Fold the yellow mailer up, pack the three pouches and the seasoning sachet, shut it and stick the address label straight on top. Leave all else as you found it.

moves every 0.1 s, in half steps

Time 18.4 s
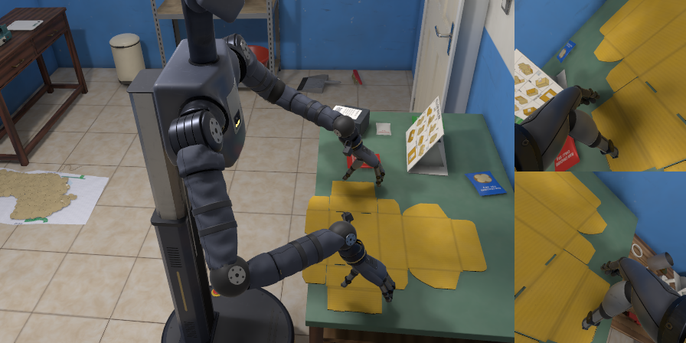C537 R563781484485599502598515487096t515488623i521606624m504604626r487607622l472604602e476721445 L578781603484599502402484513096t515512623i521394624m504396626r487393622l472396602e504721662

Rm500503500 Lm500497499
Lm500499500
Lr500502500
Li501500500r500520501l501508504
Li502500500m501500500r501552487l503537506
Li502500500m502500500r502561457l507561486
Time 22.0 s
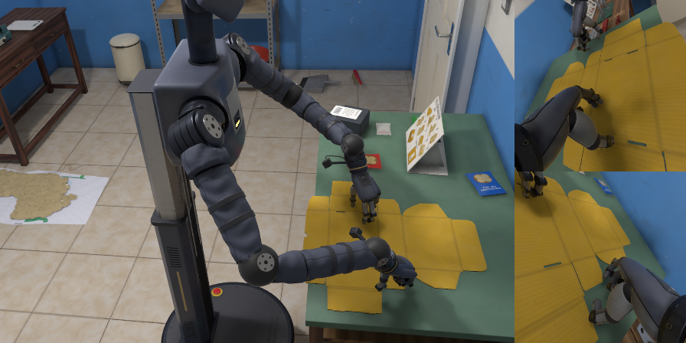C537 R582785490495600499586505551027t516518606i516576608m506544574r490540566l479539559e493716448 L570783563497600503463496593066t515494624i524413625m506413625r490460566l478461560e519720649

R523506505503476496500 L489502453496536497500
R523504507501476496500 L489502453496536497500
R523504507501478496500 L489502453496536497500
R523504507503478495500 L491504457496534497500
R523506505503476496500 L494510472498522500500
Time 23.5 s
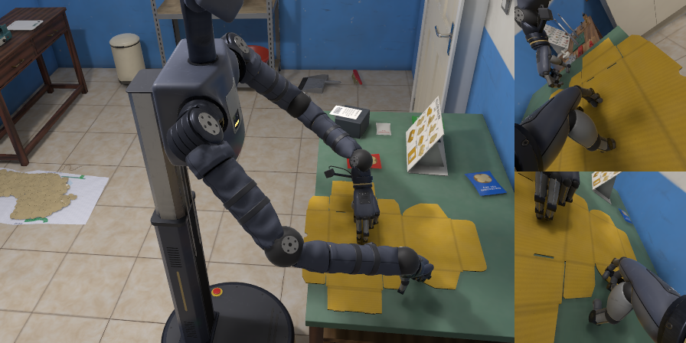C537 R594788493501600502560498580027t516518606i516576608m506544574r490540566l479539559e508716461 L568789549501600499496501600076t515500624i524408625m507410624r490460566l478461560e525722636

Lm500494502
Lt500498501
Li500499500m499493502
R504504499 Lt500497501
R506504499 Lm499492501
hold
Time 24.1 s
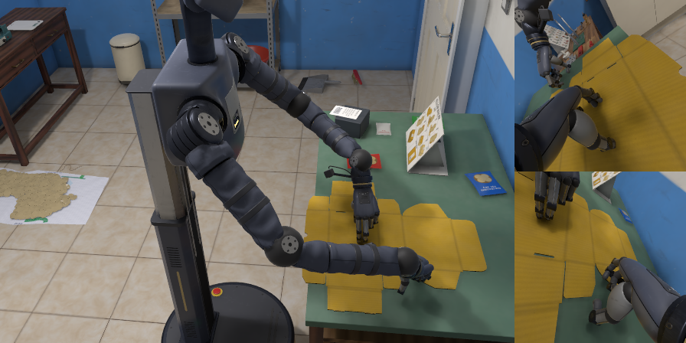C537 R594788493501600501560498580027t516518606i516576608m506544574r490540566l479539559e508716461 L568789549501600499496501600076t515500625i524407625m506410625r490460566l478461560e525722636

L499524506m499491501
Lm499491501
R502504498 Lt500497500m499490501
R502512498
R498524500 Lm499490501
R498530502 Lm499490501
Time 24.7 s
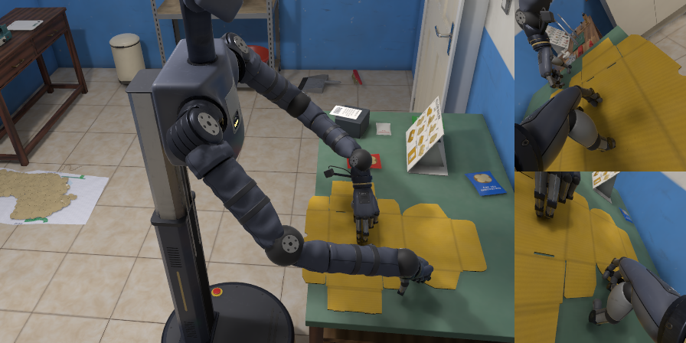C537 R594790493501600502560498580027t516518606i516576608m506544574r490540566l479539559e508716462 L568789549501600499496501600076t515499624i524407625m506409625r490460566l478461560e525722636

R502530502 Lm499489501
R505522507
R506512509 Lm499489502
R506508511
R505508515
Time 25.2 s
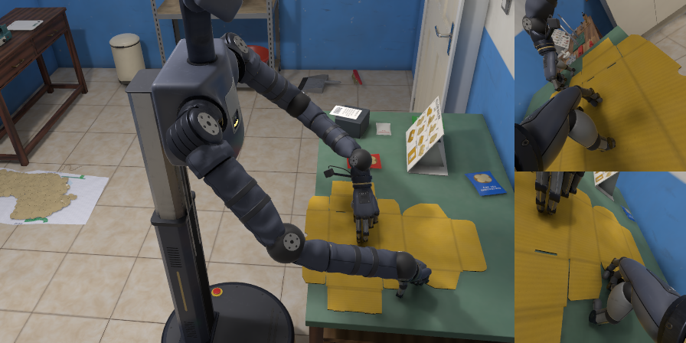C537 R594794495502600501560498580027t516518606i516576608m506544574r490540566l479539559e509717466 L568788550501600499496501600076t515498624i524407625m506408625r490460566l478461560e525722636

R503508513 Lm499489501
hold
Rt502501500
R504508509t503501500 L499524504
Lm500488501
R504508509504498501500 Lt500498500
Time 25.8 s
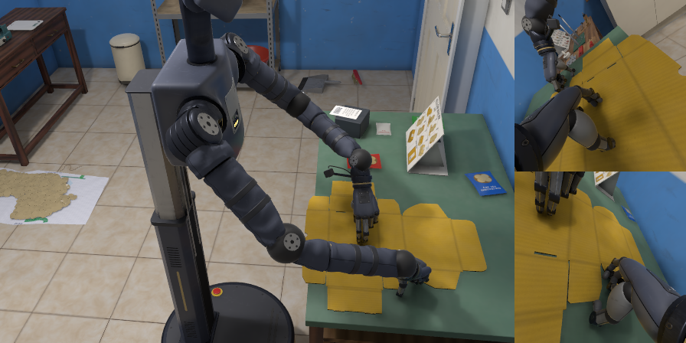C537 R594794495502600501560498580029t515516607i516576608m506544574r490540566l479539559e509717466 L568788550501600499496501600076t515499624i524407625m506408625r490460566l478461560e525722636

R504504509509498498500t503502499
R504500509513500495500
R504498509520502494500t503503499
R504494509522502492500t503503499 Lm499488500
R502492509522500490500
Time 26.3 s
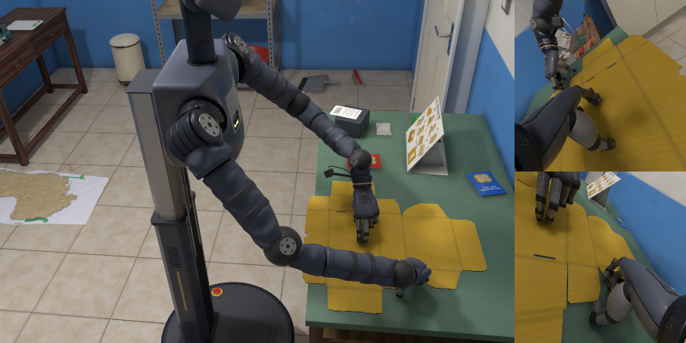C537 R594792495507599515559484579029t515516607i516576608m506544574r490540566l479539559e507719466 L568789549501600499496501600078t515499624i524407625m506405625r490460566l478461560e525722637

R502488509525500489500t504503498e488508498 L497524504t499497501i500501500
R502486511527502489500t504504498 Lt499497501
R504484511526502491500 Lm500493501
R503486513524500493500t504503498 Lt499495500i500501500
R503484515522500492500 Lt500487501i500505501m501505501r500500498l501500498
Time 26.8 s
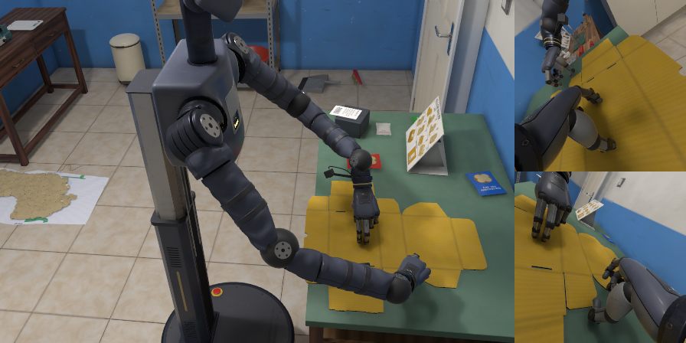C537 R594787498516592537557461573025t519520605i516576608m506544574r490540566l479539559e505721466 L568789549501600499495501600081t515500624i524409625m506399625r490460566l478461560e525722636

R503486507520502494500t500499500 Lt501476500i499511501m500513500r500500497l501500497
R502484500517502495500t497497501 Lt501469498i499513500m500518499r500500497
R502486500515500497500 Lr500500497l501500497
R502494492 Lt501480499i500508500m500507500r500500497
R503506478494500501500 Lt501495500i500502500m500501500r500500497l501500498
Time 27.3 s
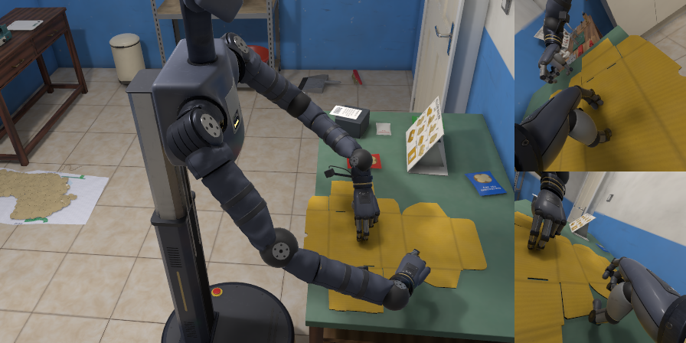C537 R594784497519587546556452568027t516518606i516576608m506544574r490540566l479539559e505722467 L568788549501600500496500600050t515481624i523415626m506417625r490460561l479461555e525722636

R501522474485500505500 Lt500505501i500499501m500497501r500500497l500500498
R502536482483500505500 Lt500508501i500498500m500495500l500500498
R502534492485500503500 Lt500510501i500496500m500495500r500499498l500499498
R502518498 Lt500511500m500496500l500499499
Lt500512500i500494499r499498500l500499500
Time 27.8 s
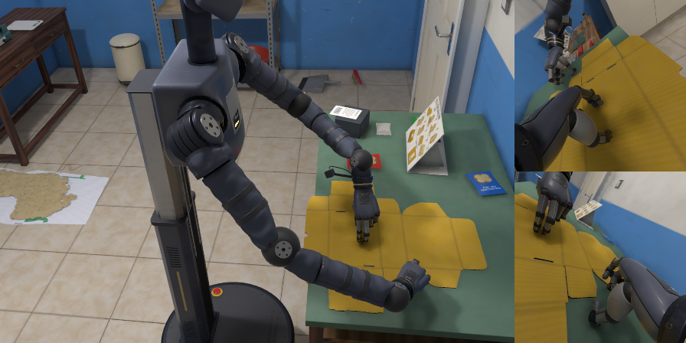C537 R594790494517592536557461573027t516518606i516576608m506544574r490540566l479539559e506721467 L568788549501600500496500600056t515484624i523414626m506411625r490459558l479460553e525722636

Lt500512500m500498500r499499502l500500502
Lr500500503l500500503
Lt500512500i500498500m500498500r500501503
Lr500500503l501501502
R502504502 Lt500512501r500500502l501501502
Lm500497501r500500502
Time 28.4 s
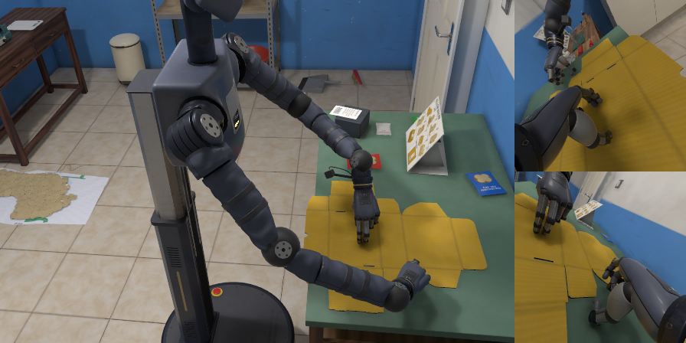C537 R594790494517592536557461573027t516518606i516576608m506544574r490540566l479539559e506721467 L568788548501600500496500600061t515485624i523409625m506410625r490459563l479461557e525722635

Ll500500501
Lt500513500l500500501
Lr500500501
R504502503498500502500
R504504503486500507500
R505504503475498511500
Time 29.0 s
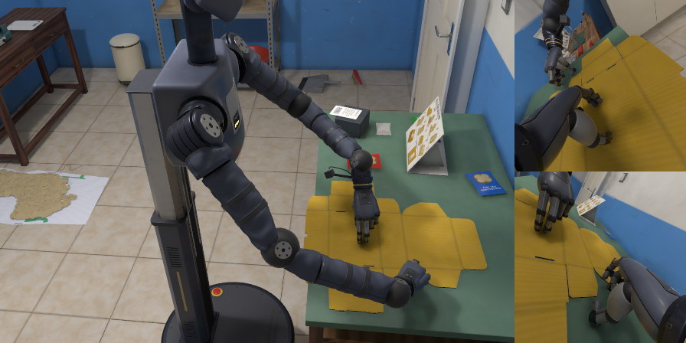C537 R594791494514595529558468575027t516518606i516576608m506544574r490540566l479539559e505721466 L568788548501600500496500600061t515486624i523409625m506410625r490459564l479461558e525722635

R505502503471498512500
R505502503469498514500 Ll500500501
R507504504469498514500
R507504504470498514500
R505504505480494510500
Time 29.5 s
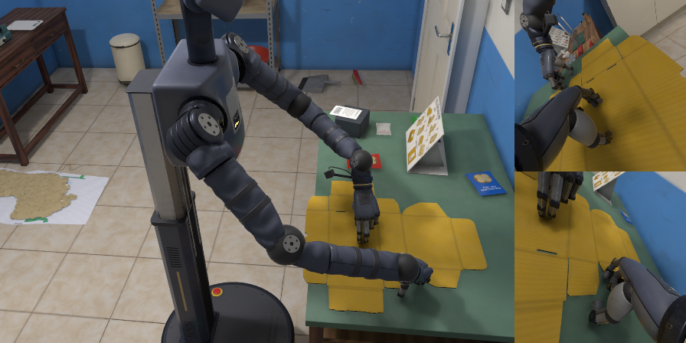C537 R594791493501600503558497582027t516518606i516576608m506544574r490540566l479539559e509717464 L568788548501600500496500600061t515486624i523409625m506410625r490459565l478461559e525722635

R503506507491490504500
R501516506498492502500
R502522509
R504516511
R503508513
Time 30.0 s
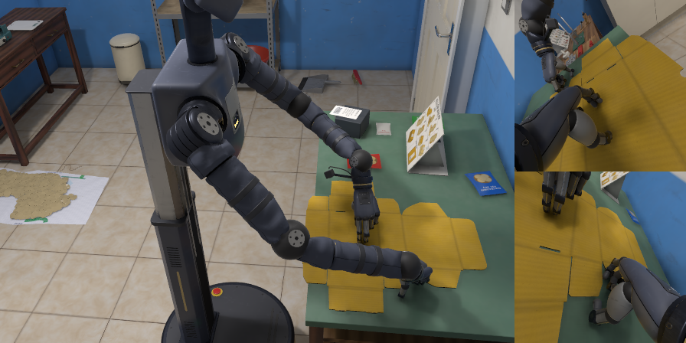C537 R594794495500600500554499584027t516518606i516576607m506544574r490540566l479539559e512716468 L568788548501600500496500600062t514486624i523409625m506410625r490459565l478461559e525722635

R503508517
R503508517e504498501
R501508513i500501501
Rt501500500
R502508511
Ri499502501
Rt502501500
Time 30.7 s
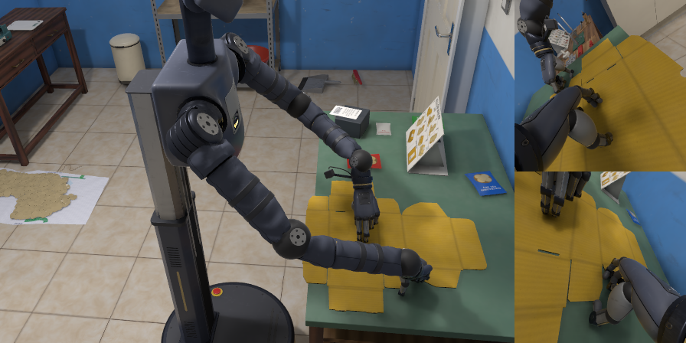C537 R595794496500600500554500584029t515516607i516576607m506544574r490540566l479539559e512716467 L568788548501600500496500600064t514489624i523409625m506410625r490459565l478461559e525722635

R502506509506504499500
R504502509513510495500t502502500
R503498507520508492500t502502499i500501500
R501496504522504492500i500499499
R502492502522502492500t502502499
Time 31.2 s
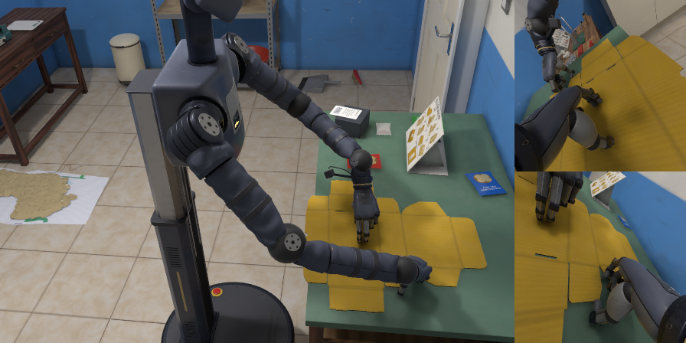C537 R595793497505599512558487581028t515517607i516577608m506544574r490540566l479539559e509718466 L568789549501600500496500600070t515495624i523409625m506410625r490459565l478461559e525722636

R501490504522502490500
R501488504525502489500
R501486506524500491500
R503484507524500493500t502501499
R503484507522502492500
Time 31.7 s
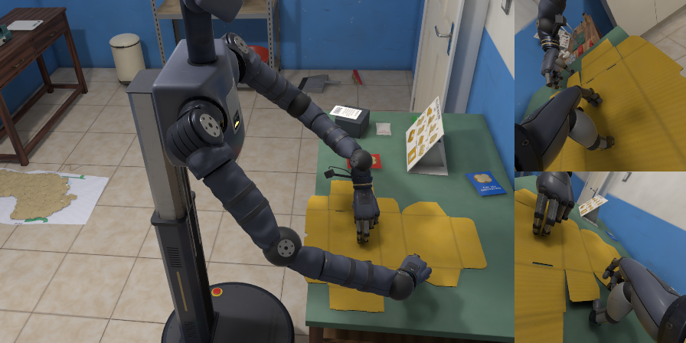C537 R595789497514594532556466575027t516518606i516577607m506544574r490540566l479539559e507721467 L568789549501600500496500600070t515495624i523409625m506410625r490459565l478461559e525722636

R502484509522502492500
R502484509520500494500
R502484511517500495500t502500500
R502488509513500499500
R501500494502500500500
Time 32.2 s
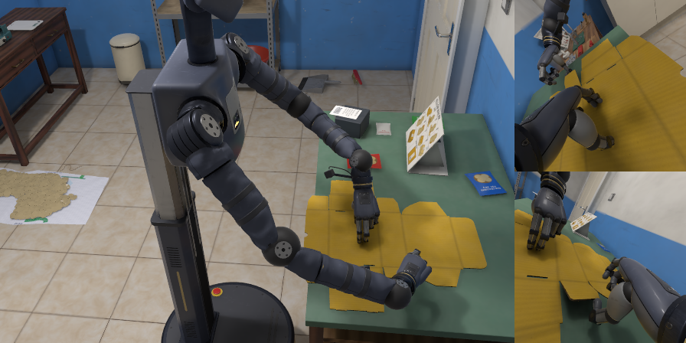C537 R595784498519587546555452568027t516518606i516577607m506544574r490540566l479539559e506722468 L568789549501600500496500600071t515495624i523409625m506410625r490459565l478461559e525722636

R500514480489500502500t502499500
R501528478483500505500
R502536488483500505500t500499500
R503528496t499500500
Rt498500500
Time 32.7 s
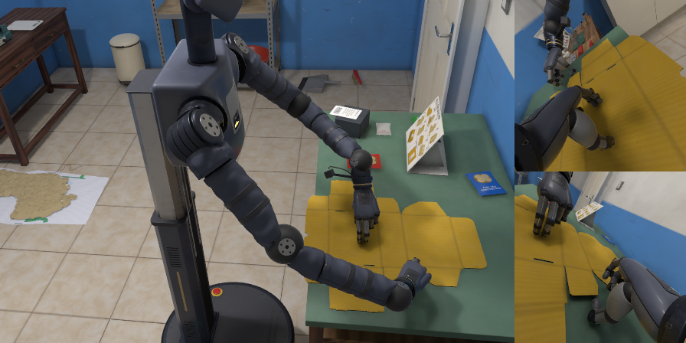C537 R595790495516592537555461573028t518518606i516577607m506544574r490540566l479539559e508720469 L568789549501600500496500600070t515495624i523409625m506410625r490459565l478461559e525722636

hold
hold
hold
Rt499499500
R503504505
R505508513
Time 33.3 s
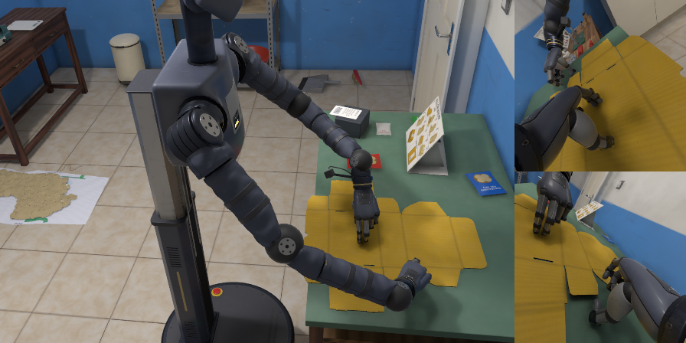C537 R595790495516592536556461573028t516517606i516577607m506544574r490540566l479539559e508720469 L568789549501600500496500600070t515495624i523409625m506410625r490459565l478461559e525722636

R506510520502500498500
R506508522505500497500
R504508521509500496500
R504506521513500495500
R503500523517500495500t501501500
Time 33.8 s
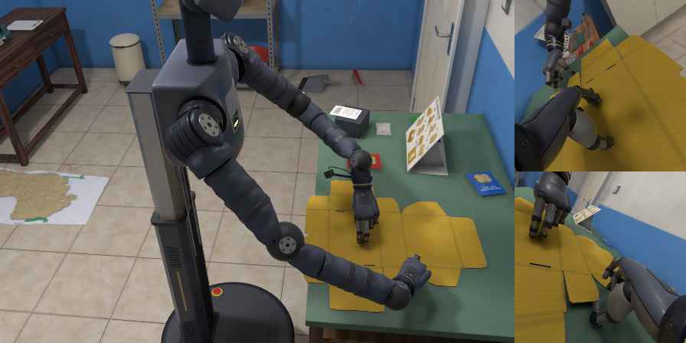C537 R596789498519589541555455571029t514516607i516577607m506544574r490540566l479539559e509721471 L568789549501600500496500600072t514496624i523409625m506410625r490459565l478461559e525722636

R503488523521500496500
R503474525521498498500t503502499
R502462529516500501500t505501499
R501460533513502505500
R500466539511502508500t506501500e479510485
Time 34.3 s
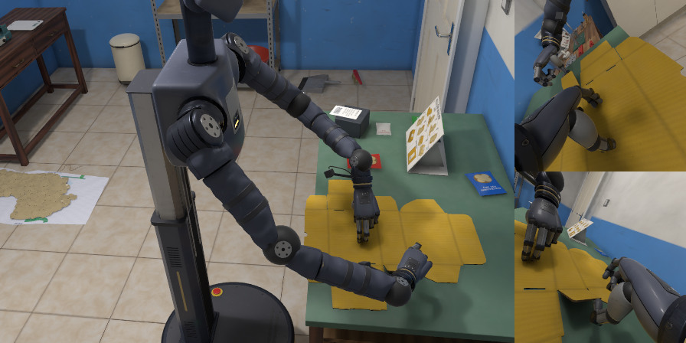C537 R596780504518583553556447564027t516518606i516577607m506544574r490540566l479539559e506723470 L568789549501600499496501600074t515500624i523410625m506411625r490459565l478461559e525722636

R503474546504504511500t505500500
R506476548496506511500
R505486554488504510500
R506496560482502507500
R508508561478500506500t499500500
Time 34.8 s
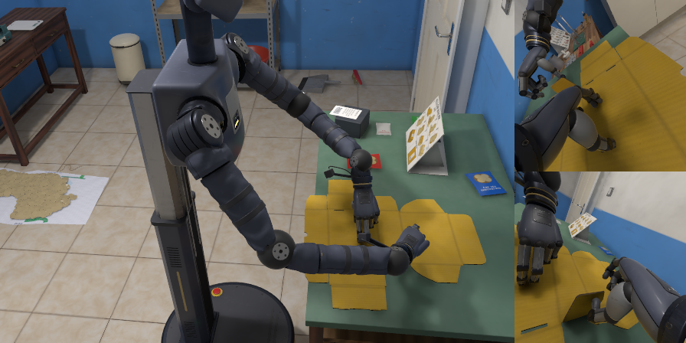C537 R596777518512589544562459567027t519518606i516577607m506544574r490540566l479539559e503724467 L568789549501600499495501600074t515500624i523409625m506411624r490459565l478461559e525722636

R509520557478498506500
R509532553478498506500
R509540547478500506500t499499500
R509542537480500506500
R507542526483500505500t499499500
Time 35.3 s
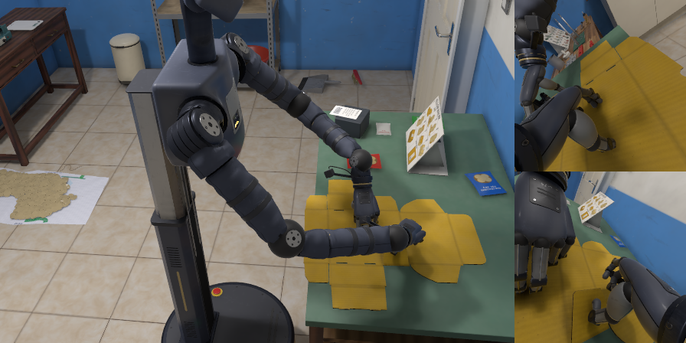C537 R597786530507596526563476574028t517517606i516577607m506544574r490540566l479539559e509722474 L568789549501600499495501600074t515500624i523409625m506411624r490459565l478461559e525722636

R505538517487500503500e518494522
R504530511491500502500t499500500
R503520505
Rt499500500
R501500496502500498500
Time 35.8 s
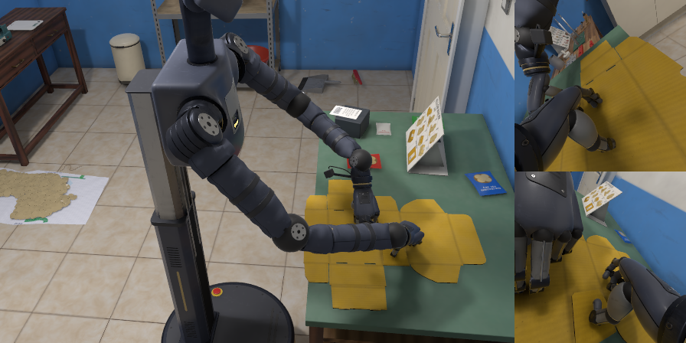C537 R597790532506598520563481575027t515518606i516577607m506544574r490540566l479539559e512721478 L568789549501600499495501600074t515500624i523409625m506411625r490459565l478461559e525722636

R500478488509500498500
R501456476515500497500
R498448461517500495500
R496454448517500495500
R496466442517500497500t501500500
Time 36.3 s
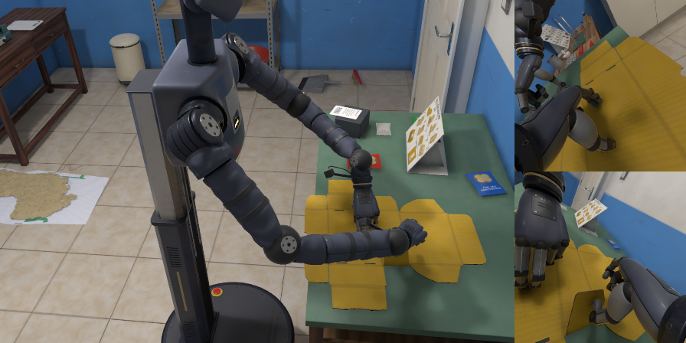C537 R597778522510594533562469572028t515517606i516577607m506544574r490540566l479539559e507722469 L568789549501600499496501600074t516500624i523409625m506411625r490459565l478461559e525722636

R496476440513500499500
R498484440
R501478455
R503458478e496480469
R503456496
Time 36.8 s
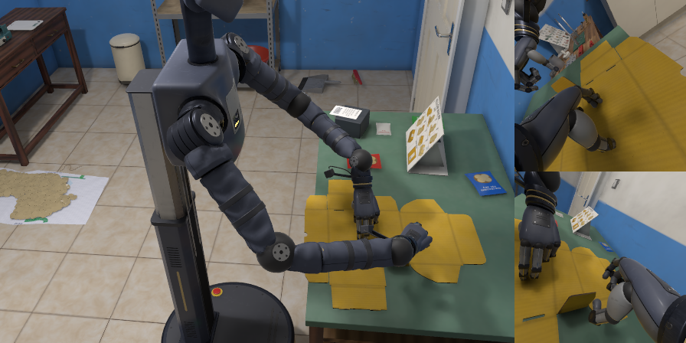C537 R596769512510593536562465570028t516517606i516577607m506544574r490540566l479539559e503719461 L568789549501600499496501600074t516500624i523409625m506411624r490459565l478461559e525722636

hold
R504498501
hold
hold
hold
R461506492498504498500
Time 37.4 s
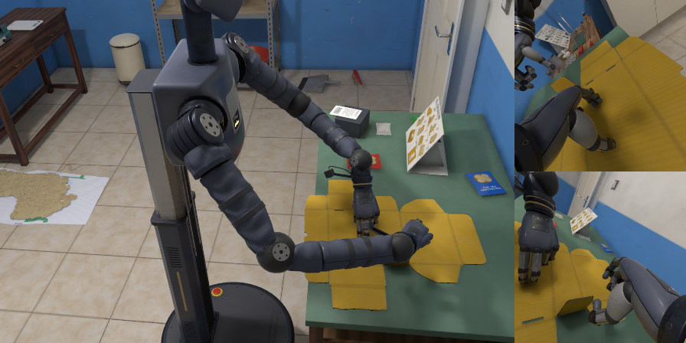C537 R596768512510593536562466570028t516517606i516577607m506544574r490540566l479539559e503718459 L568789549501600499496501600074t516500624i523409625m506411624r490459565l478461559e525722636

R418508483497506495500
R398510479497508495500
R400510481499508496500
R401512484499506496500e410482442
R403510484496506497500e415472446
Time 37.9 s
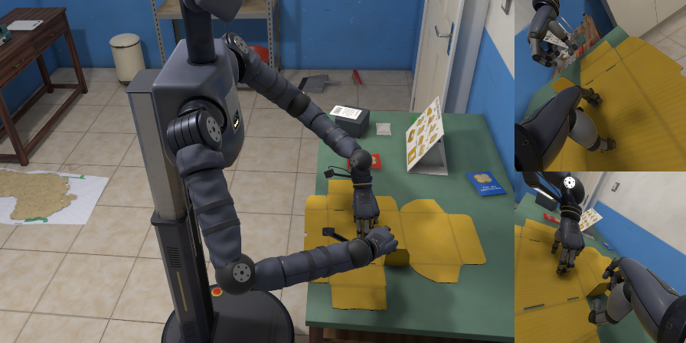C537 R571770507517593533565464567028t516517606i516577607m506544574r490540566l479539559e478718443 L568789549501600499495501600074t515500624i523409625m506411624r490459565l478461559e525722636

R404510482496506497500e416468452
R403512484497506495500
R405516486497508495500
R406522491497508495500
R409532497496508497500
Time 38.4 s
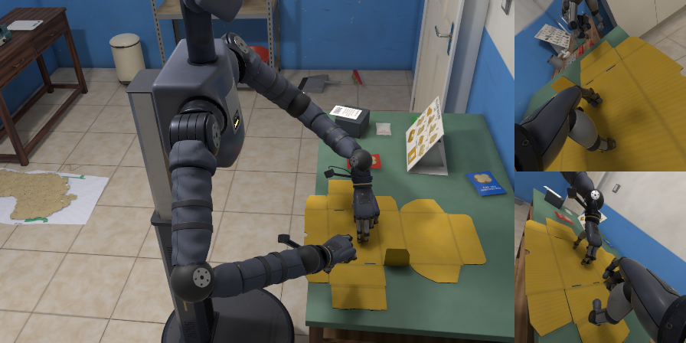C537 R544773503524593528568463563028t516517606i516577607m506544574r490540566l479539559e457708432 L568789549501600499495501600074t516500624i523409625m506411624r490459565l478461559e525722636

R413544504498506498500
R418556512499506496500
R430558514497506495500
R457538511
R487514503498502500500
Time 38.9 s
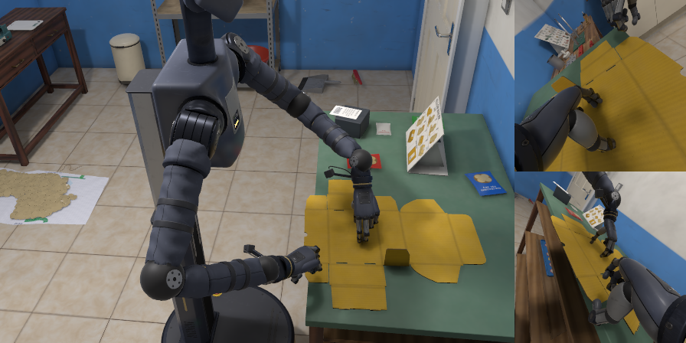C537 R524785505529592525570462560028t516517606i516577607m506544574r490540566l479539559e442709435 L568789549501600499495501600074t515499624i523409625m506411625r490459565l478461559e525722636

hold
R504502501500500502500
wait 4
R504500499
hold
hold
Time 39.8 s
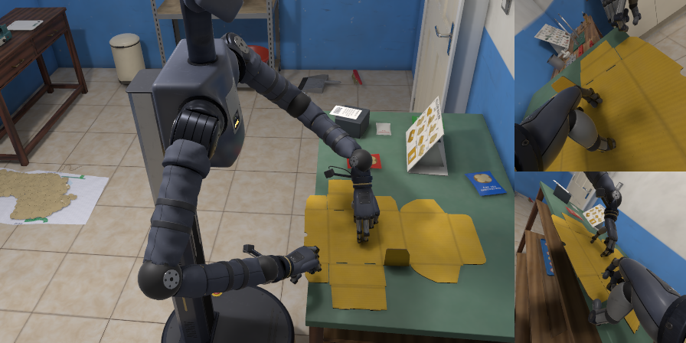C537 R524785505529593524571463560028t516517606i516577607m506544574r490540566l479539559e440710436 L568789549501600499496501600074t515500624i523409625m506411624r490459565l478461559e525722636

R504502499
hold
hold
R501520504505500497500
R499540504508500493500
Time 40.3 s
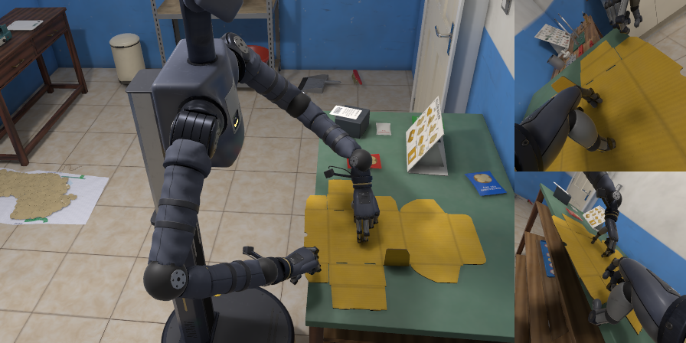C537 R524788506530592526570460559028t516517606i516577607m506544574r490540566l479539559e444709434 L568789549501600499495501600074t515499624i523409625m506411625r490459565l478461559e525722636

R506542501506500491500
R512534511506500491500
R522520523508500493500
R529506527508500493500
R521490517506500493500
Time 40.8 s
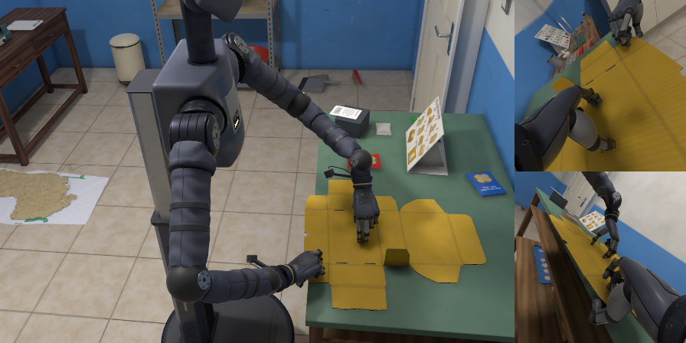C537 R529793511537587532566451556028t516517606i516577607m506544574r490540566l479539559e456712435 L568789549501600499495501600075t515500624i523409625m506411624r490459565l478461559e525722636

R507480504505500495500
R502474498505498495500
R502470502506496493500
R505470507505494495500
R509468514505494497500t499500500
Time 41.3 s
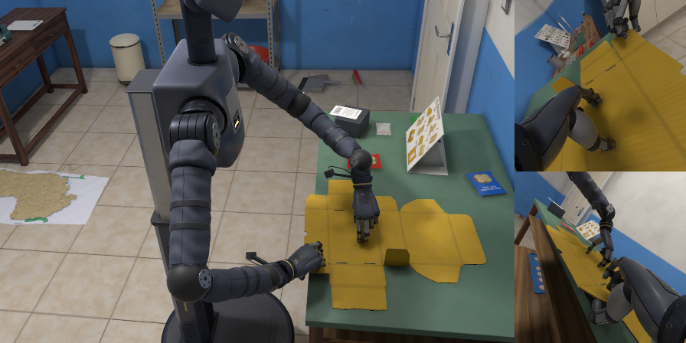C537 R529785512541583537562445556028t516517607i516577607m506544574r490540566l479539559e457709433 L568789549501600499496501600075t516500624i523409625m506411624r490459565l478461559e525722636

R512468521500492500500
R515470528497492504500
R519476535495494505500t500501499
R518482543492492509500
R516488548489492512500
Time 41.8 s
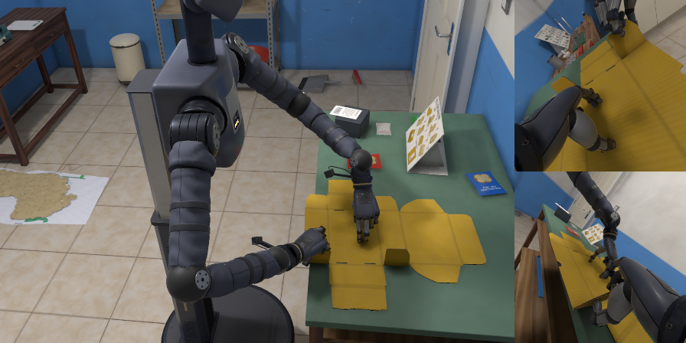C537 R532779520534587536560451563030t514515607i516577607m506544575r490540566l479539559e456712434 L568789549501600499496501600075t515500624i523409625m506411624r490459565l478461559e525722636

R516496552489494512500t502502499
R511512553487498514500t503503499
R512524551485500515500
R510530541484502517500t502501499
R507534534485502515500
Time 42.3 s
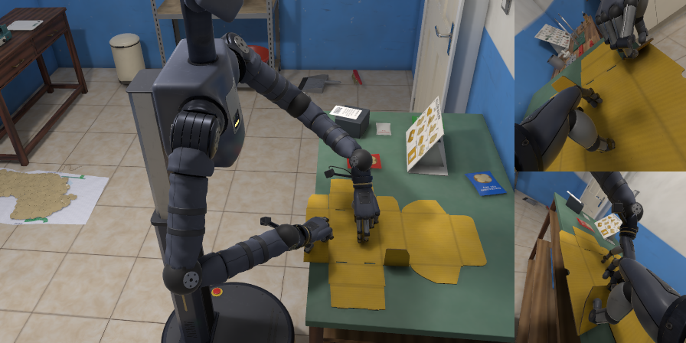C537 R534783533521595524564468570026t517519606i516577607m506544574r490540566l479539559e447731455 L568789549501600499496501600075t514500624i523409625m506411624r490459565l478461559e525722636

R504536527487502512500
R504534519490500508500
R504528511492500507500t500499500
R505520507495500505500
R504512503t500498500
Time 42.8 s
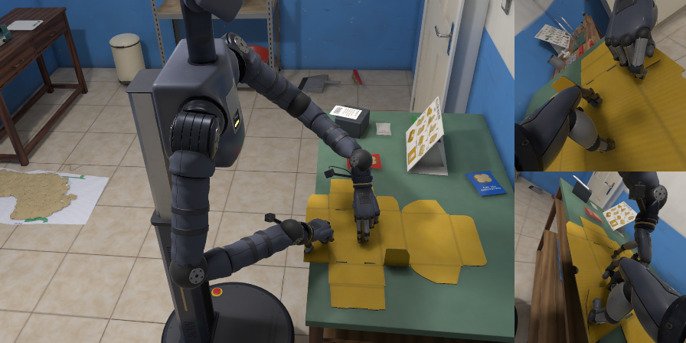C537 R534790537515597517566478572026t517519606i516577607m506544574r490540566l479539559e449736465 L568789549501600499496501600075t514500624i523409625m506411625r490459565l478461559e525722636

R502504500500500500500
R501488494505500497500
R499470484510500492500t499498501
R498456471513500488500e482472457
R498454461513500488500e485464446
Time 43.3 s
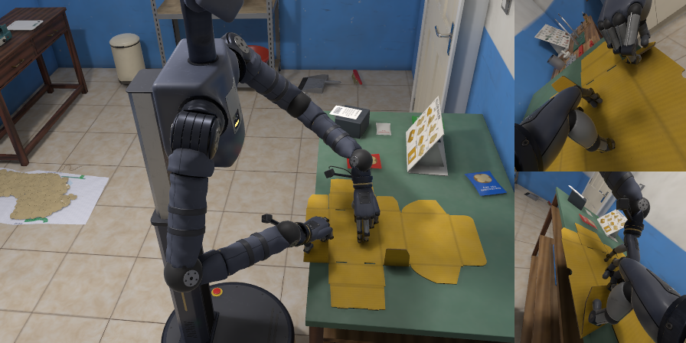C537 R534783533521595523564469570028t516517607i516577607m506544574r490540566l479539559e446733459 L568789549501600499496501600075t514500624i523409625m506411625r490459565l478461559e525722636

R498462453513500488500e492454433
R497470446512500490500e499446428
R495478444507502495500e497446438
R495480448502504498500e492454451
R497464467500504500500e488468471
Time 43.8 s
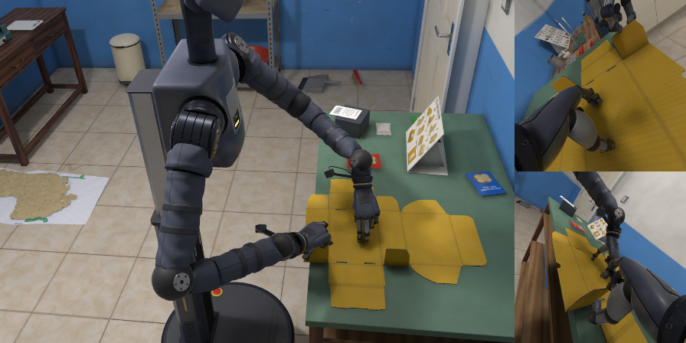C537 R532775519527592528563461567028t516517607i516577607m506544574r490540566l479539559e444720443 L568789549501600499496501600075t514500624i523409625m506411625r490459565l478461559e525722636

R500450488e486484487
R502464498e490494498
R502488500e496500499
hold
hold
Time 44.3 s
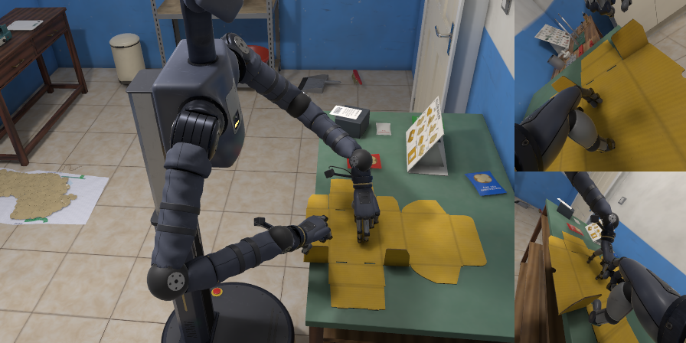C537 R532768519527592528564461566028t516517607i516577607m506544574r490540566l479539559e442718441 L568789549501600499496501600075t514500624i523409625m506411625r490459565l478461559e525722636

L495496505
R506498501500498502500 L494470511502498502500t501499501i501498501m501496501r500500501
R523482515493490505500 L484448536500488502500t501502500i501497500m501497500
R541468531486480507500 L468444567500478500500t500503500i500497500m500497500
R553470538481474510500 L455456580498474500500
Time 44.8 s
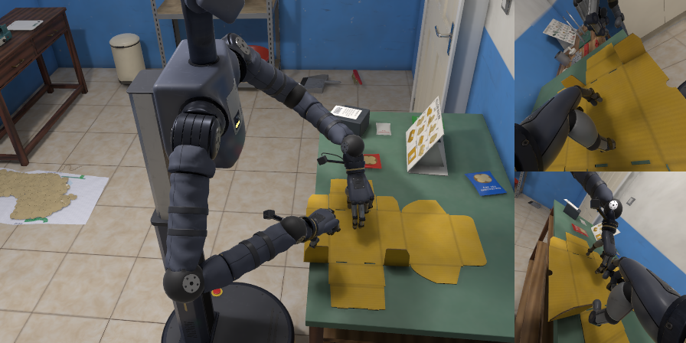C537 R538764522521595524558468575028t516517607i516577607m506544574r490540566l479539559e450721442 L563778559501600500485500599080t515501624i524406625m506406625r490459565l478461559e522719648

R560484535479474512500 L451470580492474498500m500498500
R561498529481474510500 L450486573487472495500m500499500
R560506527483474511500 L448498565481472492500
R562510527481474510500 L442504562480472490500
R566514528481476510500 L438506565480472490500
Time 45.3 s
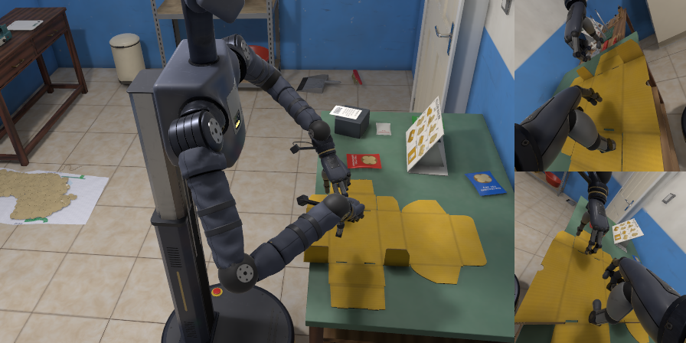C537 R554765530506599510540489591028t516517607i516577607m506544574r490540566l479539559e480725451 L549776577509599486460516590082t515502624i523405625m506405625r490459566l478461559e500714671

R568516528481476510500 L435508566478472489500
R562514527484476509500 L438510565478472489500
R537508518489484506500 L441510559479474492500
R511502504 L443508556481476492500
L459506540487482493500
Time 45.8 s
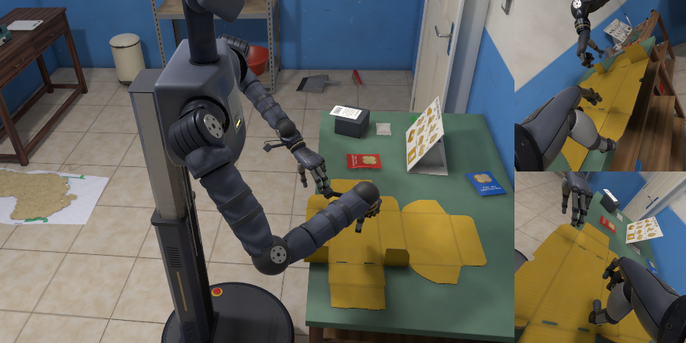C537 R565767534499600500527501596028t516517607i516577607m506544574r490540566l479539559e499723462 L533777593522593471443536574082t515502624i523405625m506405625r490459566l478461559e470707682

L480504518
hold
hold
hold
hold
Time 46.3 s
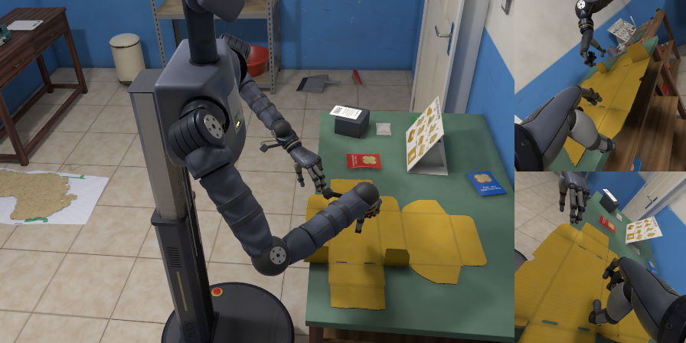C537 R565767534500600500527500596028t516517607i516577607m506544574r490540566l479539559e499723462 L533778594523593471442538572082t515502624i523405625m506405625r490459566l478461559e464707682

hold
R494498501 L498500500
hold
R498500500
L498500500
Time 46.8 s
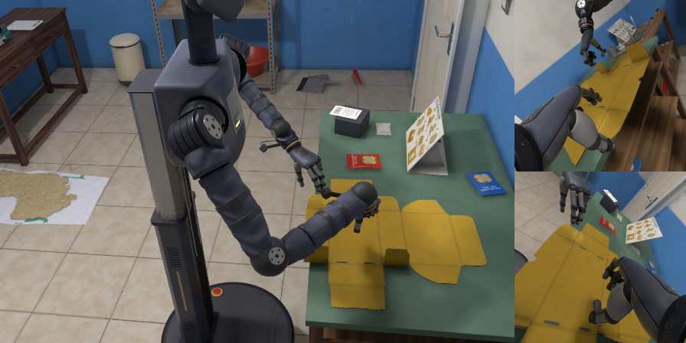C537 R564767534500600500527500596028t516517607i516577607m506544574r490540566l479539559e498724462 L532778594523593471442537572082t515502624i523405625m506405625r490459566l478461559e464707682

hold
hold
Li500499500m500501500
Lt500503500i498496500m499514498
Lt501506500i495493500m499540481
